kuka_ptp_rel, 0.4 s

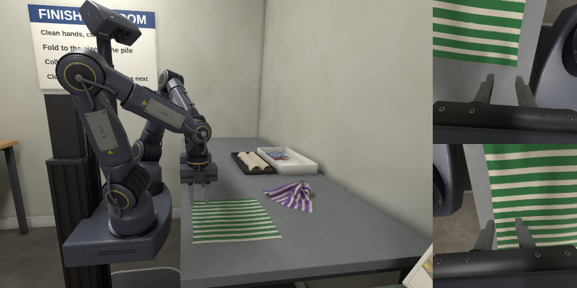R joints 17 -9 26 132 -19 59 -72, 277 -218 63, 3 0 -100, 100 0 3, 35. L joints -46 32 14 107 -21 61 -18, 275 -81 61, 2 0 -100, -100 0 -2, 36. Torso joints 369. Base. Camera 226 -884 401, 15 96 -22, 99 -15 1

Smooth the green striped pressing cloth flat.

R: PTP_REL {A1 -0.04, A2 0.02, A3 0.07, A4 -0.01, A5 -0.02, A6 0.03, A7 0.11}
L: PTP_REL {A1 0.04, A2 -0.06, A3 0.00, A4 0.06, A5 0.01, A6 -0.03, A7 -0.03}
SET_base({forward -2.0, left -55.4, turn_left 0.01})
